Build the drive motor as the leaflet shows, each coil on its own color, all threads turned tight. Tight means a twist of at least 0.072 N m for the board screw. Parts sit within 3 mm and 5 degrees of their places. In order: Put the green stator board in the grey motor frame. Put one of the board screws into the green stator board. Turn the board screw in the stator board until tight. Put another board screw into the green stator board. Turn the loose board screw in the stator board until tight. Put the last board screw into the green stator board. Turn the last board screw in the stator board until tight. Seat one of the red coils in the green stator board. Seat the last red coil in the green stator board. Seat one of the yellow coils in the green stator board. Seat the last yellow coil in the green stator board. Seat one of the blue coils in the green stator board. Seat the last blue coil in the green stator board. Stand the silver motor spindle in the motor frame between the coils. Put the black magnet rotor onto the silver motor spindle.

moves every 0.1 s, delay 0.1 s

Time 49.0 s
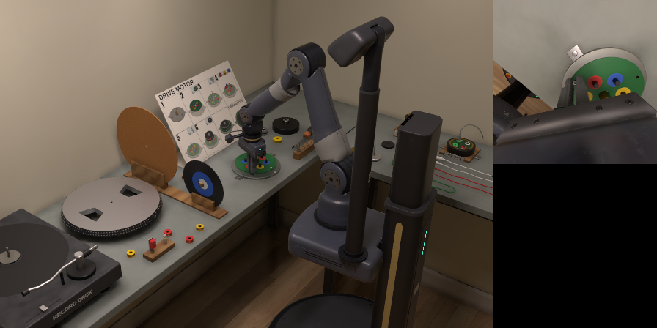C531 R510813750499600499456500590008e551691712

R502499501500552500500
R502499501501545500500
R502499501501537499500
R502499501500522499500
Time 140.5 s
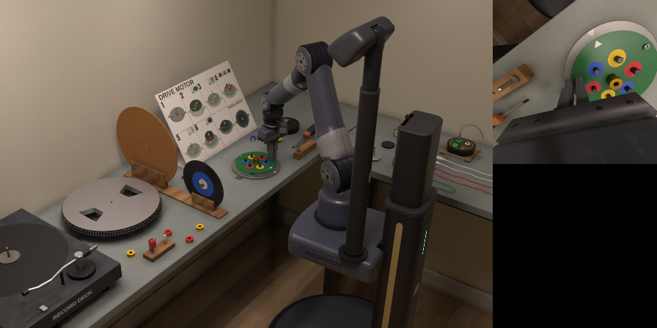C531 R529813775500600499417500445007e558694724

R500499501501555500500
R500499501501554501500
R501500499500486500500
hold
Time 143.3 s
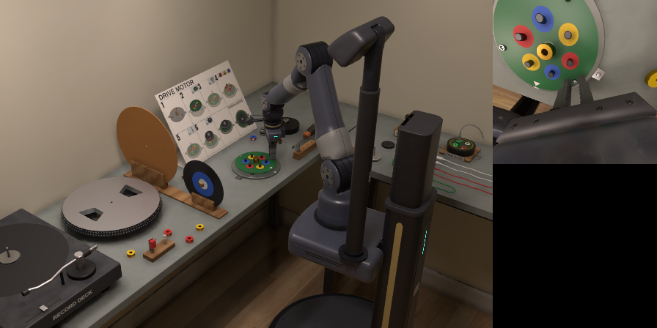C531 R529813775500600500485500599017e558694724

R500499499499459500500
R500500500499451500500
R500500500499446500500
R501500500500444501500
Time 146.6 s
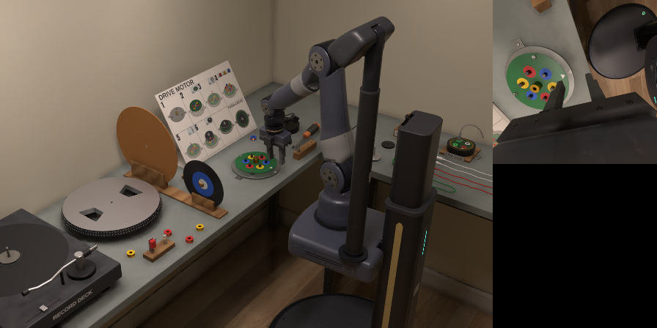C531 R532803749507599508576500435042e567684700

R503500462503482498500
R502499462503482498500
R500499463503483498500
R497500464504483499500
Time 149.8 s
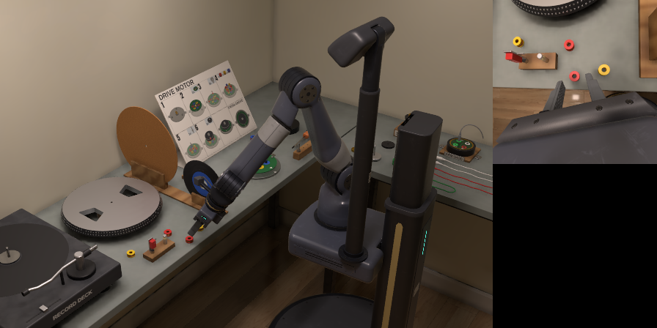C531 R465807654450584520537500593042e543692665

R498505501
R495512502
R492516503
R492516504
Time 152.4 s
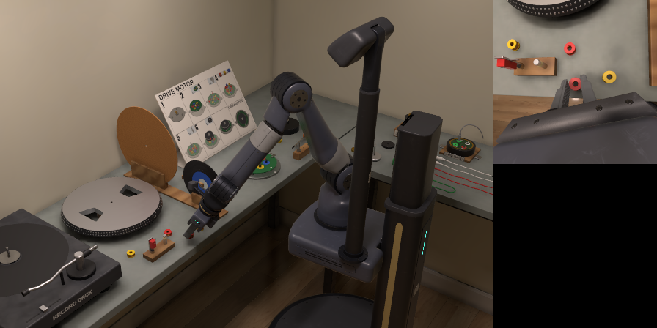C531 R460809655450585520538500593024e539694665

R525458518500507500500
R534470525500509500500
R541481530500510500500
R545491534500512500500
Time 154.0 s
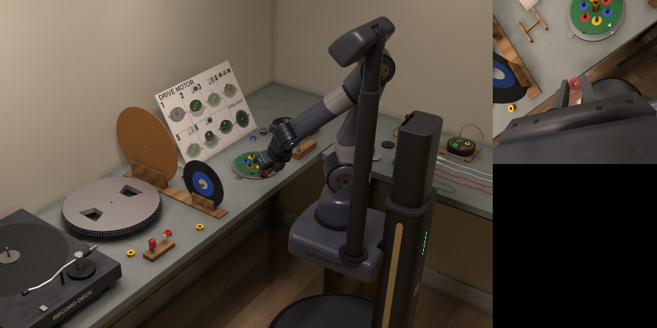C531 R521790712473585545586501550024e598683682

R506500557501515499500
R501500558501514500500
R497499557501514500500
R494499558501514500500
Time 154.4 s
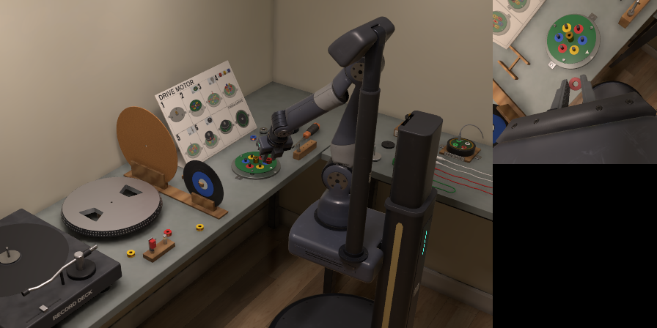C531 R524791733482585550594500533024e588681680

R494500556501513500500
R495500551501512500500
R495501545501510500500
R496502532501507500500
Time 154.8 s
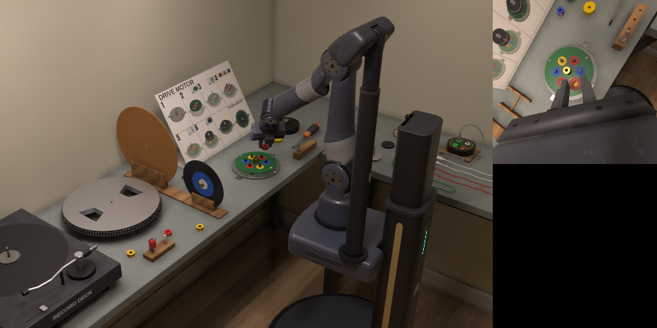C531 R522790759494585552599500512024e573682690

R498503522501505500500
R498505516500504500500
R499506513500503500500
R499508511500503500500
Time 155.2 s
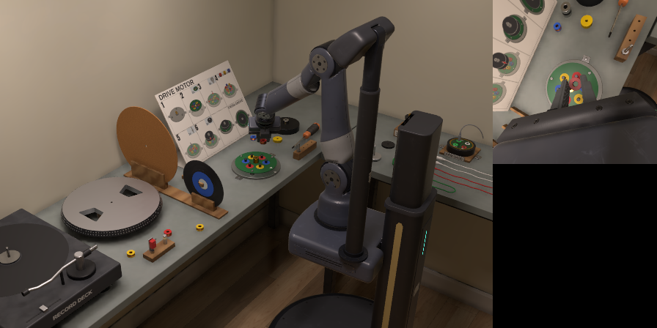C531 R520792770498585553600500503024e566684697

R499509509
R499511508500502500500
R500512507
R500512505501501500500
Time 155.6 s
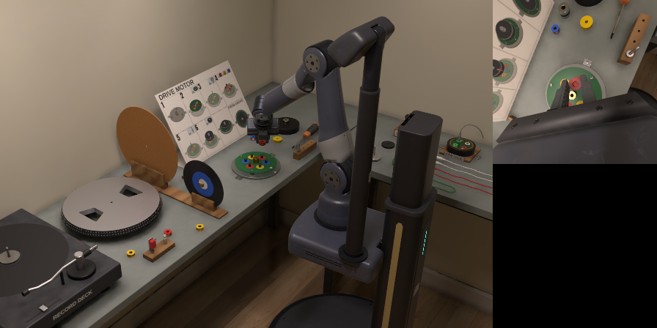C531 R520796774500585553600500499024e562685702

R500512503
R500513501
R500513501
R500512501
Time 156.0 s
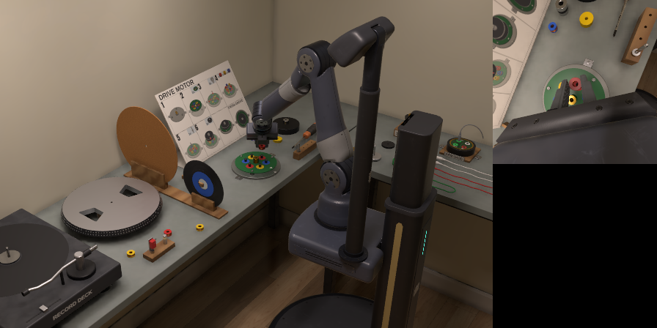C531 R520802776501584554600500498024e558687706

R501510500
R501506500
hold
hold
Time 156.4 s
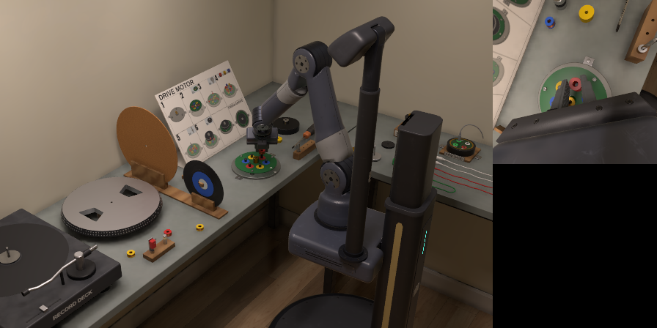C531 R520806776501584554600500498024e555689709

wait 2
R500500499
R501501498
R501503497
R500504498
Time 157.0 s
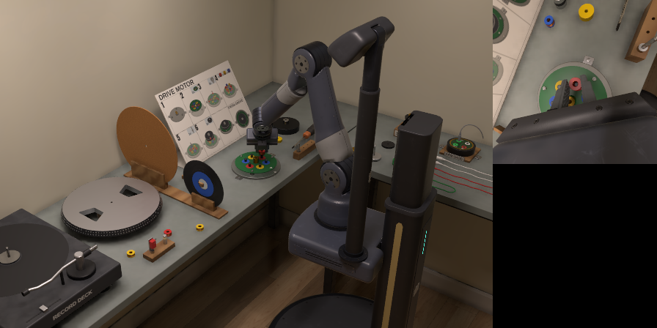C531 R520807776501584554600500498024e555689709

R500505499
R501505500
R501505500
R501507499
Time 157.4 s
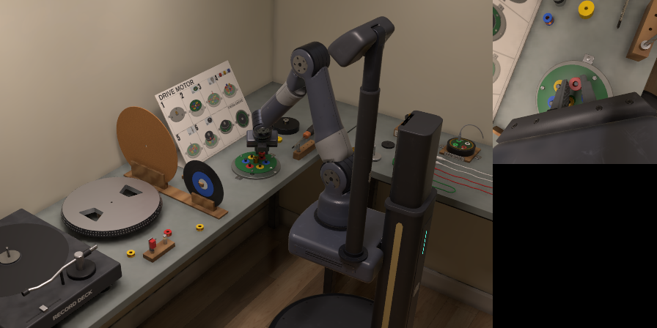C531 R520809775501584554600500498024e554689710

R500506499
R500505499
hold
R501501499
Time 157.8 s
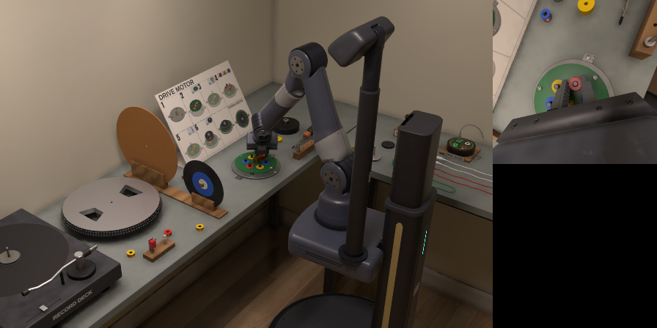C531 R520811775501584554600500498024e552691712

hold
hold
R500500500
hold
hold
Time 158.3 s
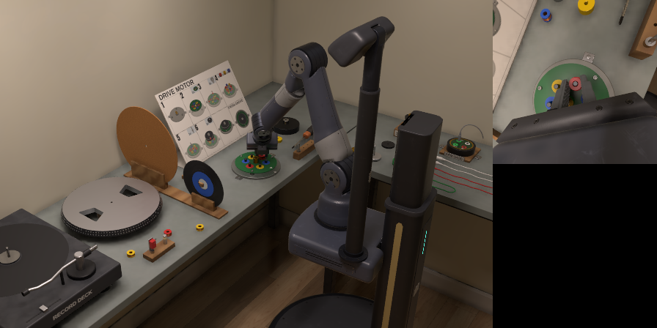C531 R520811775501584554600500498024e552691712

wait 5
R500500500500500500510
R500500500500500500505
hold
R501499500
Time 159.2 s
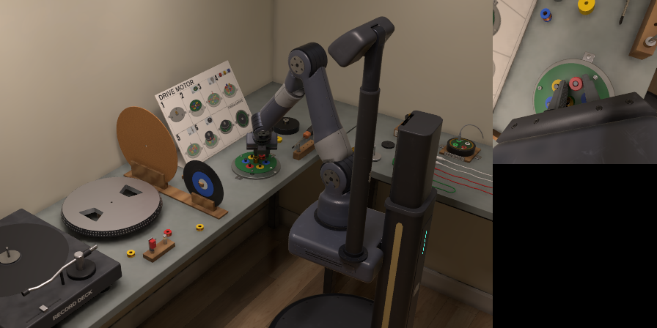C531 R520811775501584554600500498034e552691712

hold
hold
R501499500
R501494499
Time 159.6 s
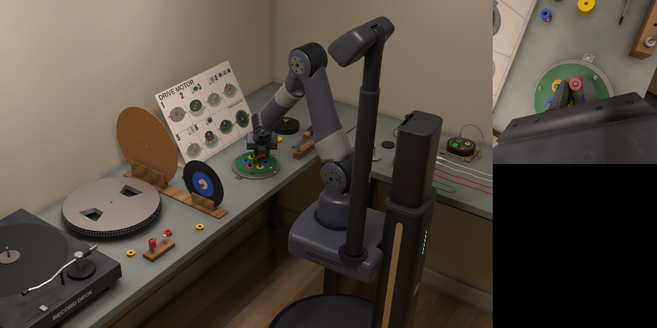C531 R520811775501584554600500498029e552691712

R500487497
R495478490499500500500
R490473481498500500513
R484473469498498500500
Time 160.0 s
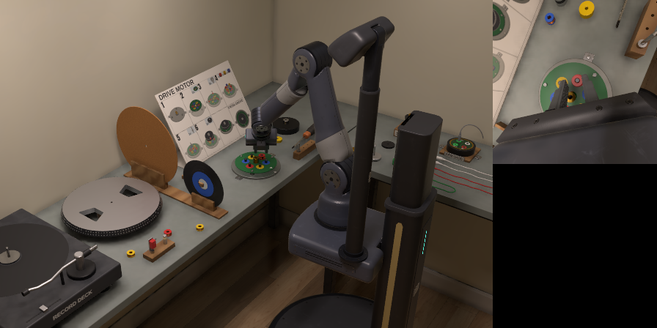C531 R518804773501585553600500498030e555688708

R480476459499496500500
R480478454499495500500
R481479454498494500500
R482479454499493500500
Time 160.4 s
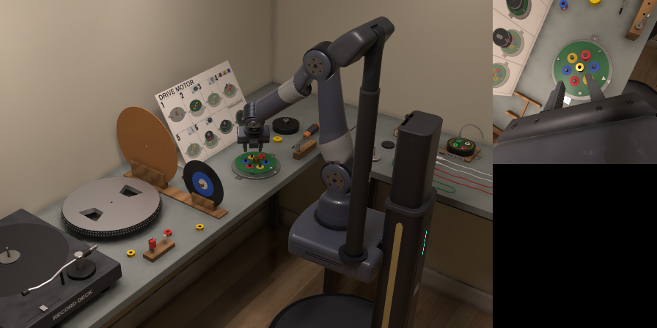C531 R511795758499585552600500503042e562684696

R482480454499492500500
R483480453500490500500
R484481452500489501500
R486482452500488501500
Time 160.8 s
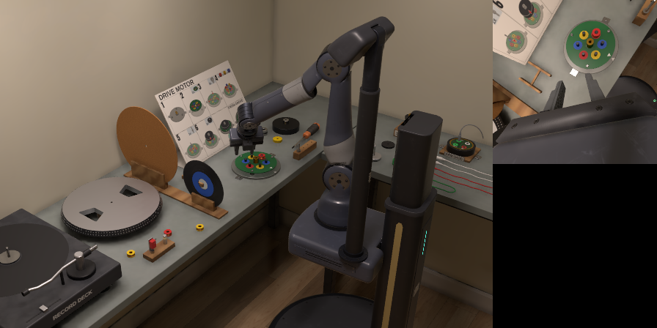C531 R502785735491586551598500517042e570682687

R486481451501487500500
R487482451501486500500
R487483450501485501500
R485486450501485501500
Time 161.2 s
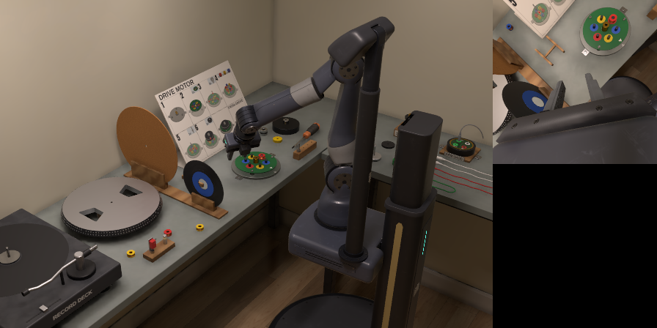C531 R497777714481585550593500536042e578681684

R482489450501485501500
R476494450501484501500
R473500452501484501500
R468508455501485501500
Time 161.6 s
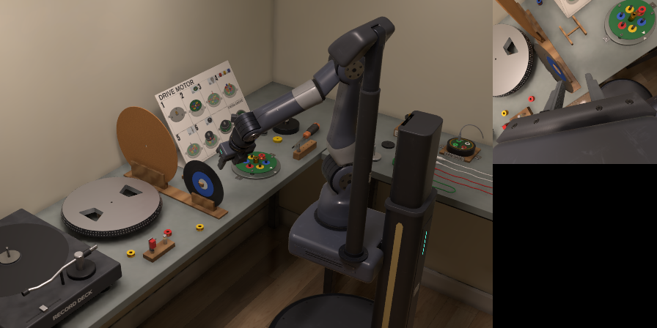C531 R488773692469583546583499556042e578681683

R465514458500485502500
R462520463500486501500
R461523469500488501500
R460528473500489501500
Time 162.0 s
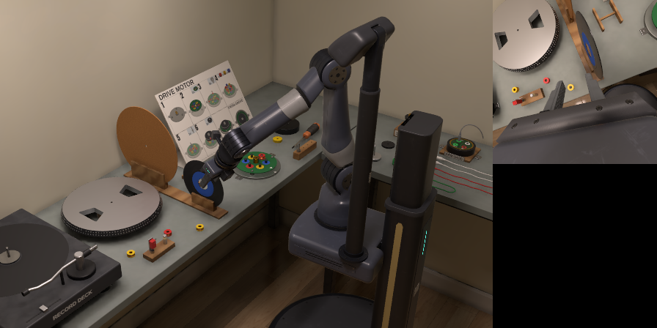C531 R473780675460583539569500572042e565683677

R460530477500490501500
R460532480499491500500
R461534483499492500500
R465535488499493500500
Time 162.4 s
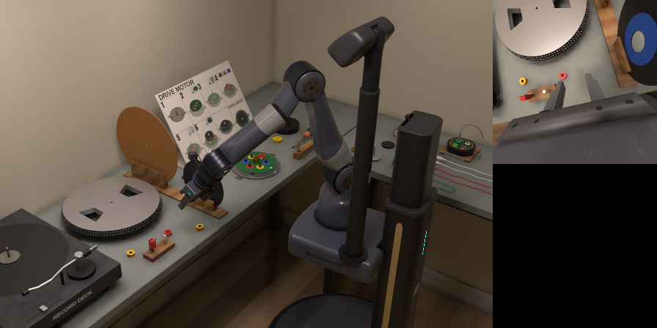C531 R456793665455583533559500581042e546689670

R472533492500494501500
R484526496
R494518499
R500508501
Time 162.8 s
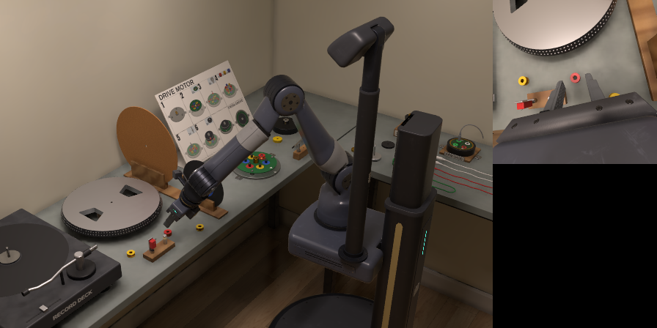C531 R446805662453583530554500584042e532698665

hold
hold
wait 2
R498505501
R495512502
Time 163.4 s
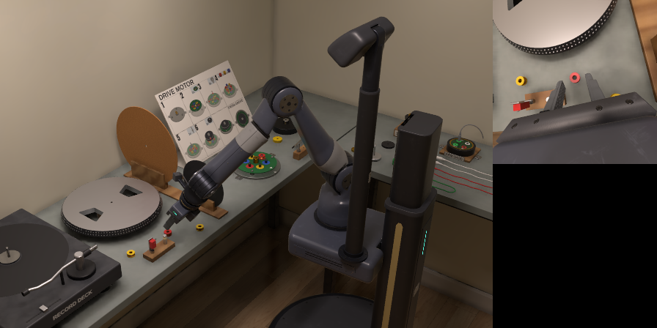C531 R446807662452582530554500584042e531699665

R492516503
R492515504
R493513505
R494511505
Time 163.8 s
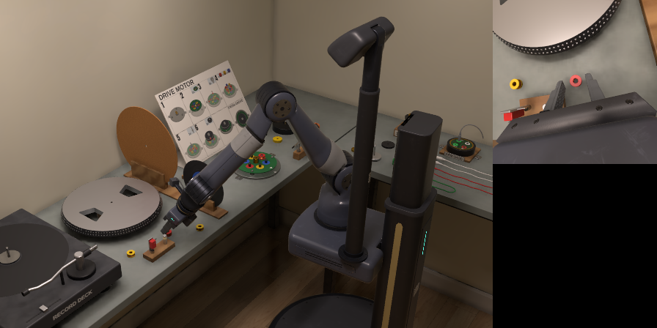C531 R443813663452582530554500584042e526702664

R497506503
hold
hold
R501499500500499500475
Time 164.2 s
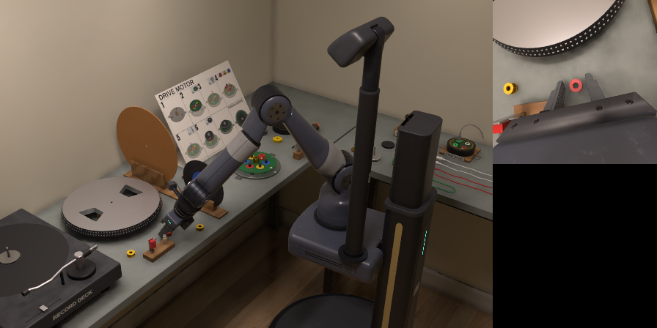C531 R441816664452582530554500584042e523705664

hold
hold
hold
hold
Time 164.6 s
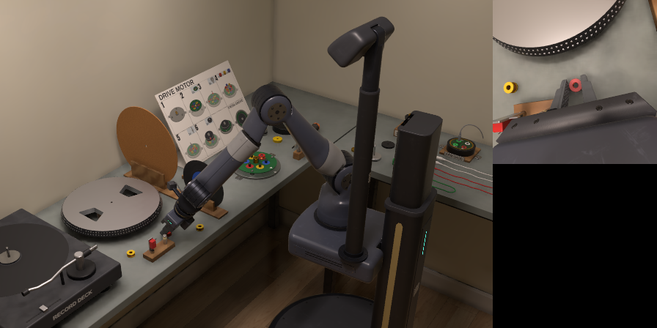C531 R441816664452583530553500585024e523704664

hold
R501499501500500500492
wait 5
R501492500
R501484501
R503471507500501500500
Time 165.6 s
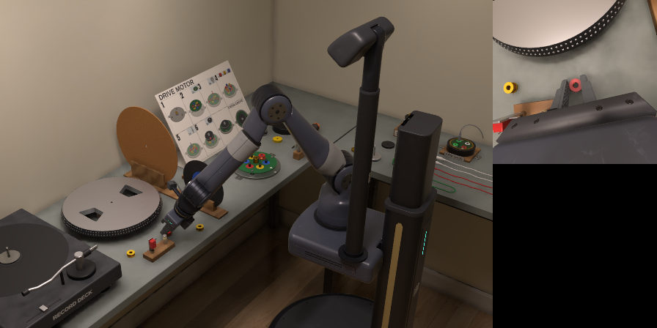C531 R441815664452583530553500585024e524704664

R505462514500502500500
R508456522500502501500
R510454528501503501500
R511454531501504501500
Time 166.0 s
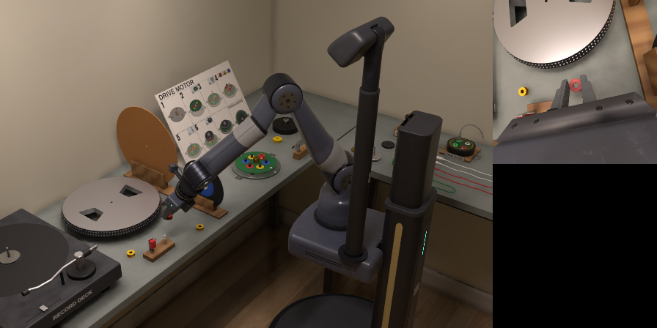C531 R443800669452582531555500584024e533696669

R512455532501505501500
R514457534501505501500
R516459536501506501500
R519462539501508501500
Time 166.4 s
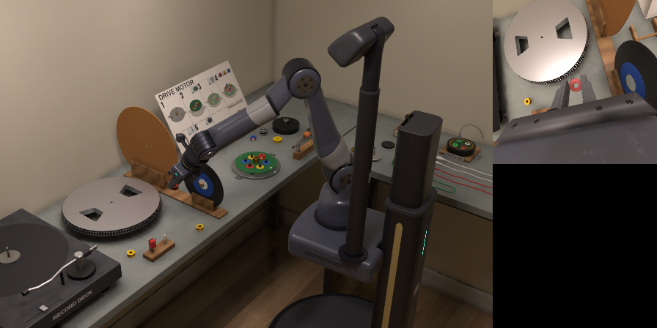C531 R448781683453581535560500580024e546688676

R522467542501509501500
R526475545501511501500
R529485546501514501500
R531499545501516501500
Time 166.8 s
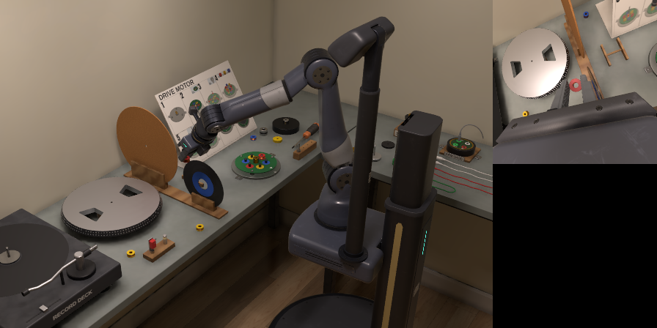C531 R457767701457580541570501572024e559684682

R534511543501517500500
R534519541501517499500
R534523540501517499500
R534526539500517500500
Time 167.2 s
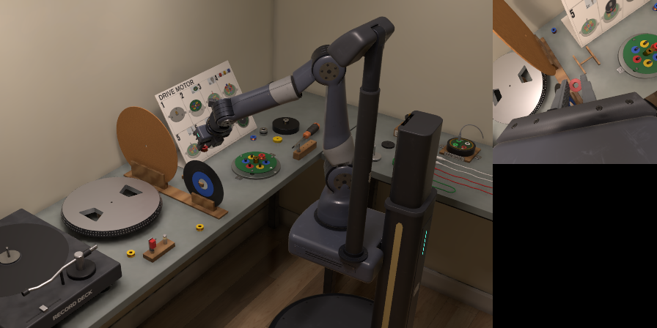C531 R469769717466579550583501556024e564683684

R534527538499517500500
R534527538499516499500
R534527538499515499500
R534528538499514499500
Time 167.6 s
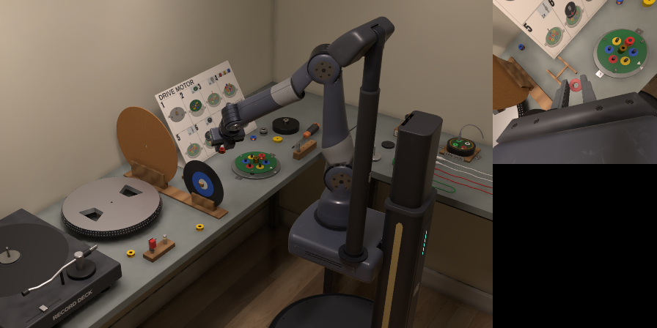C531 R486782736481580557595500531024e562683688

R533527537499514500500
R533527537498514500500
R531526535498513500500
R525525528499510500500
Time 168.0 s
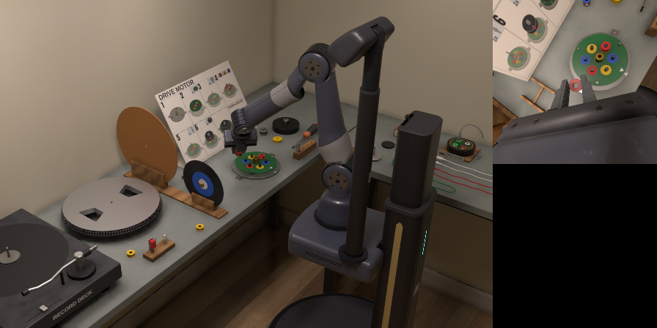C531 R500794752494582557600500510024e557685694

R518524520499508500500
R509520510
R503515504
R501508500
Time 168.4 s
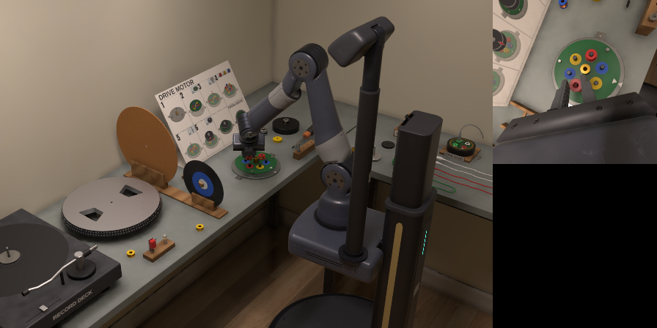C531 R508804761501583556600500498024e551688702

hold
hold
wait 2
R501500500
R501502499
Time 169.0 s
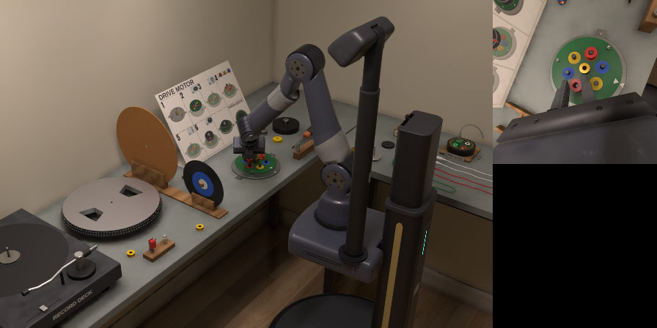C531 R508806761501583556600500498024e550689703

R502504498
R501505499
R501505499
R500505500
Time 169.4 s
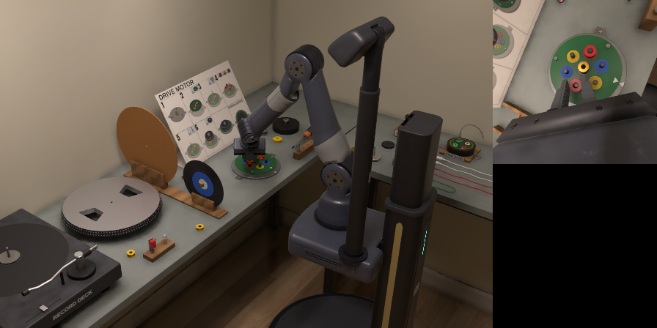C531 R508808761501583556600500498024e549689703

R501505499
R501505499500500500500
R501505499
R500505499
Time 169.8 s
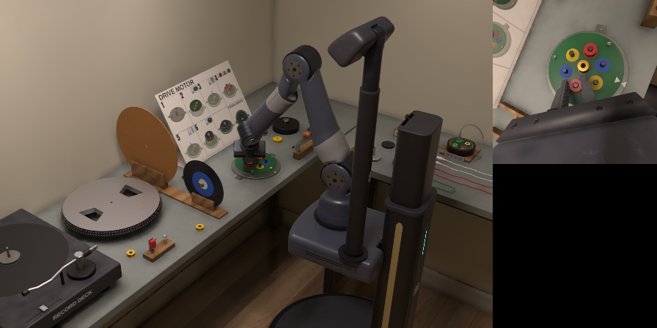C531 R509810761501583556600500498024e547690704

R500504499
hold
hold
R500500500
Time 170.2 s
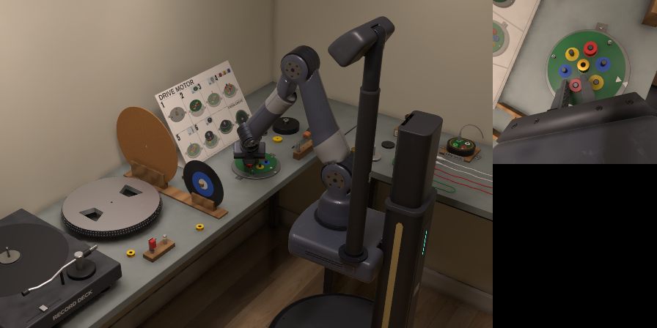C531 R508811761501582557600500498024e546691705

hold
hold
hold
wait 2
R501500499500500500510
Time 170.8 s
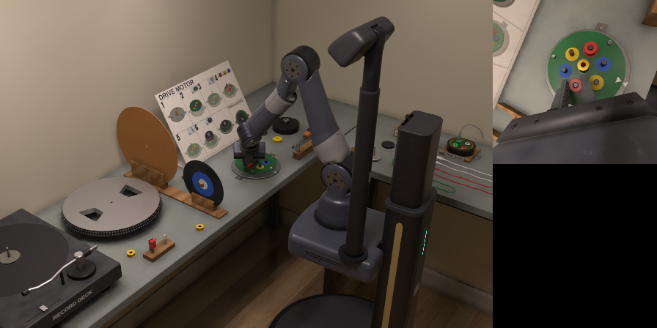C531 R508811761501583556600500498024e546691705

R501500499500500500505
hold
hold
hold
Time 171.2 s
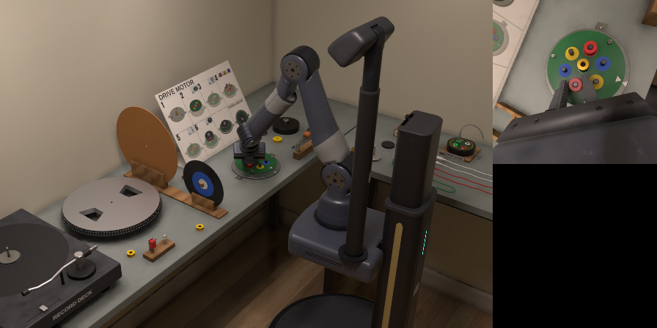C531 R508811761501583556600500498029e546691704

hold
R500493500
R500486499
R499477491500498500500
R498471481499495500513
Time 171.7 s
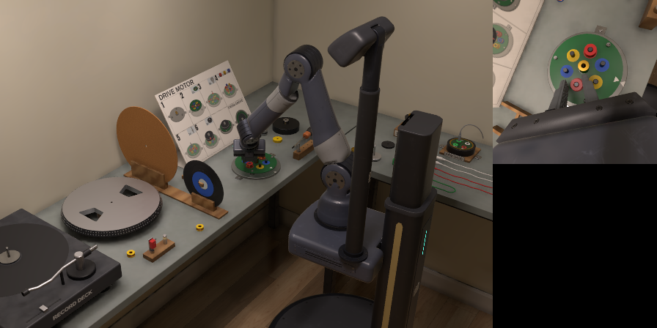C531 R508807760501583556600500498029e548690703

R495469469499493500500
R493472459499491500500
R492476455499489500500
R492477453499489500500
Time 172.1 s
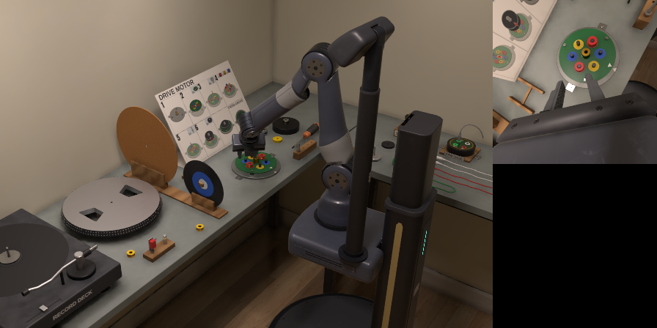C531 R506796748496583556600500508042e560684693

R492479452500489500500
R492480451500488500500
R492482451501488500500
R492484451501488501500
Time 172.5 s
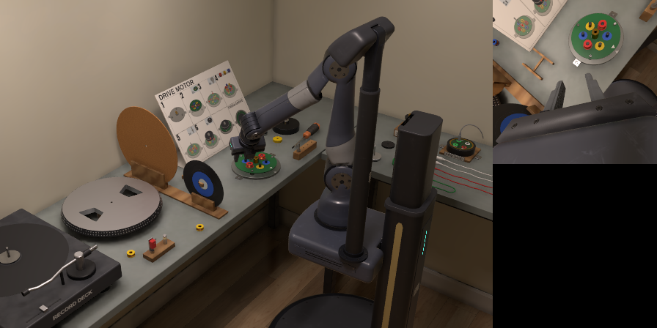C531 R502786725485583554596500527042e573682685

R492487450502488501500
R492490449503488501500
R491494448503487502500
R489497449503486502500
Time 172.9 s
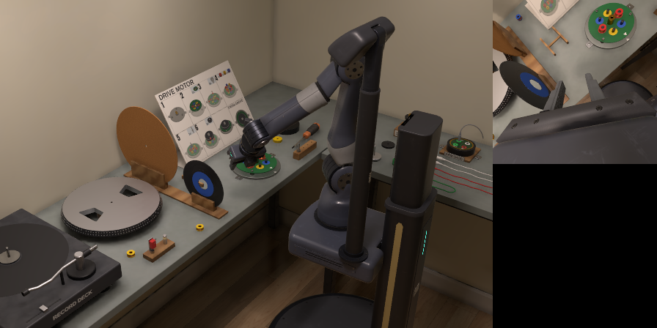C531 R499780703474580554590500544042e579681683

R485504449503484502500
R480511451503483503500
R475519457502483503500
R471526464502482502500
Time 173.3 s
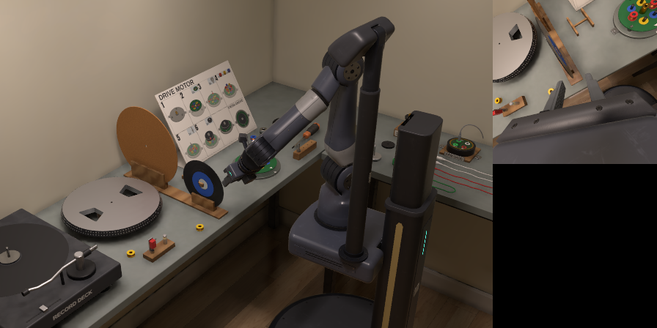C531 R492783682459576550577500564042e574681680

R468532471501482502500
R468536477500483501500
R471537485500486501500
R476536490500489501500
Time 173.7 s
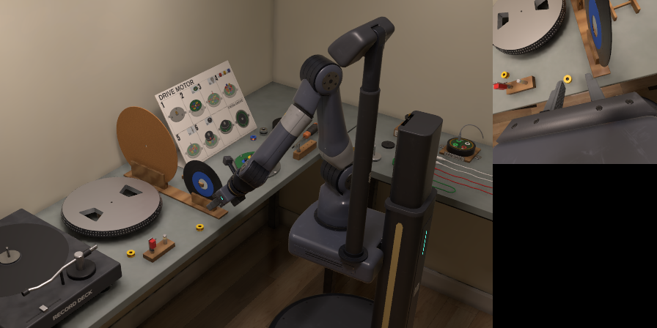C531 R479797670447575540559499581042e558685671

R487527495499493500500
R496519499499497500500
R500509501
hold
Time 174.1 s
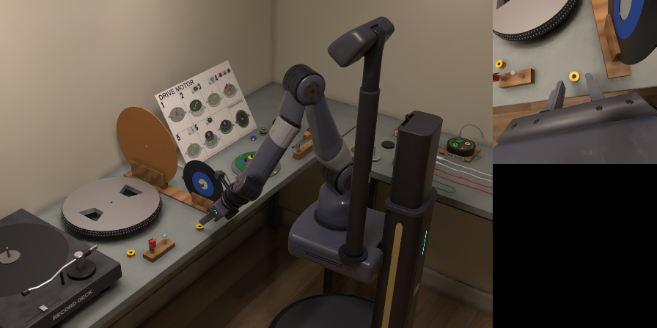C531 R474807668443575535553500585042e546690666

hold
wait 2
R497505501
R493510502
R490514504
